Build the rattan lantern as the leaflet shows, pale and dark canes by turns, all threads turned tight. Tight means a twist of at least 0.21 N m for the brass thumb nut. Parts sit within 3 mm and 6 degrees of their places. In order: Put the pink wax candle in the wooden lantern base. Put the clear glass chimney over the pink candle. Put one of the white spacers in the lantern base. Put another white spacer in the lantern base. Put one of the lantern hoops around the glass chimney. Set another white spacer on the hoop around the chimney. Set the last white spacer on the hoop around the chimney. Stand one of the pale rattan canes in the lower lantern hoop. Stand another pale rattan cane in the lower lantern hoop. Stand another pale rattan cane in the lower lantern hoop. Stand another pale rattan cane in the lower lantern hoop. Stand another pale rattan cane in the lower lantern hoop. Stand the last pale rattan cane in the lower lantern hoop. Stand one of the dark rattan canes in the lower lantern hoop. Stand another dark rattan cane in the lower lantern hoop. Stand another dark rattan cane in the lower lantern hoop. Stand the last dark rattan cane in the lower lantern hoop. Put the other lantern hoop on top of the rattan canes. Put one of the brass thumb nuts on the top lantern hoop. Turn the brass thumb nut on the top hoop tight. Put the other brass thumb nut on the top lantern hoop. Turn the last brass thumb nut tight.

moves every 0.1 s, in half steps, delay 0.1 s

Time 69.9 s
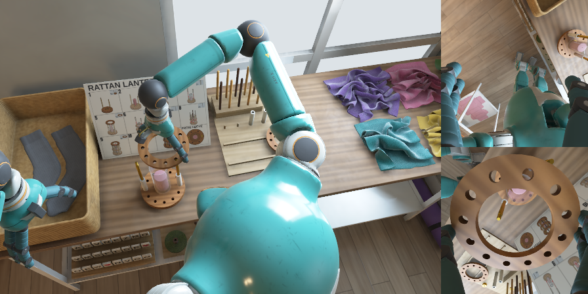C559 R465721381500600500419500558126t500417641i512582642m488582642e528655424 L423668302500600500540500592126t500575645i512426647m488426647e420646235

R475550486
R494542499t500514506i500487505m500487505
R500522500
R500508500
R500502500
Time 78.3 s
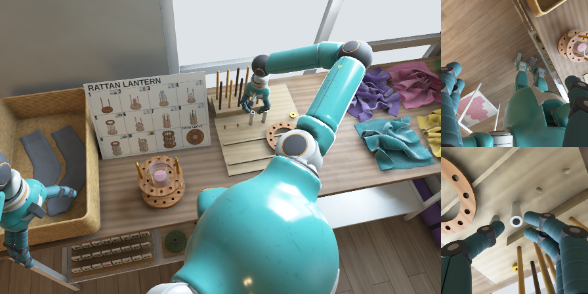C559 R545765452500600501406500535024t500478646i512520647m488520647e600667422 L423668302500600500540500592126t500575645i512426647m488426647e420646235

R500522500
hold
hold
Rt500505500i500495500m500496500
Ri500494500m500495500
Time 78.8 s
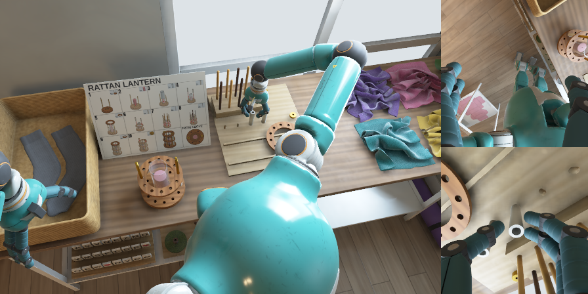C559 R545770452500600501406500535024t500479646i512520647m488520647e598669424 L423668302500600500540500592126t500575645i512426647m488426647e420646235

Rt500505500i500494500m500495500
Rt500505500i500494500m500495500
Rt500505500i500494500m500495500
Rt500505500i500494500m500495500
Rt500501499i500498499m500499499
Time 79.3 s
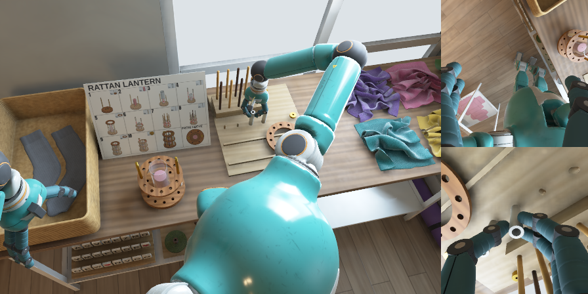C559 R545770452500600501406500535009t500486646i512511647m488513647e598669424 L423668302500600500540500592126t500575645i512426647m488426647e420646235

Rt500504498i500497498m500497498
Rt500508496i500495497m500495497
Rt500510496i500494497m500494498
R500496500m500494498
R500472500t500508497i500494498
